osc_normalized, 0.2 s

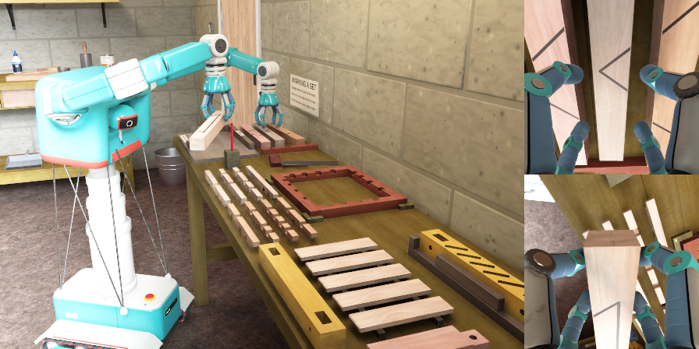R 533 -155 198, 4 -1 -100, 77 -63 4, 51, tips 0 -32 122, 32 0 122, 0 33 123, -32 0 123. L 573 342 70, 0 -1 -100, 24 97 -1, 71, tips 0 42 124, 42 0 123, 0 -42 123, -42 0 123. Base. Camera 1033 -1608 508, -23 92 -31, 97 24 -2

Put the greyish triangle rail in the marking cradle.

[0.000, 0.000, 0.000, 0.000, 0.000, 0.000, 0.42, 0.000, 0.000, 0.000, 0.000, 0.000, 0.000, 0.000, 0.000, 0.000, 0.000, 0.000, 0.000, 0.003, 0.003, -0.141, 0.000, 0.000, 0.000, -0.13, 0.000, 0.000, 0.000, 0.000, 0.000, 0.000, 0.000, 0.000, 0.000, 0.000, 0.000, 0.000, 0.000, 0.000, 0.000]
